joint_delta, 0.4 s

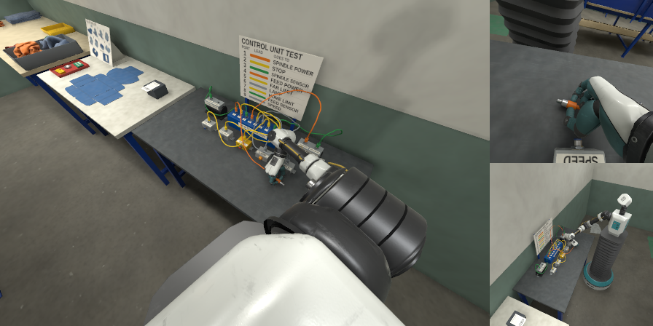R joints 2 42 78 75 -107 -85, 238 -422 12, -41 -5 -91, 3 100 -6, 3, tips 18 34 106, 19 59 107, 7 45 62, -10 43 55, -22 42 50. Torso joints 438. Base. Head -39 55. Camera 47 -51 730, 44 -36 -82, -63 -77 0

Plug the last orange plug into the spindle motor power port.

R502502501506494504497t501510495i502490495m500500500r500501500l500500500 B500500500
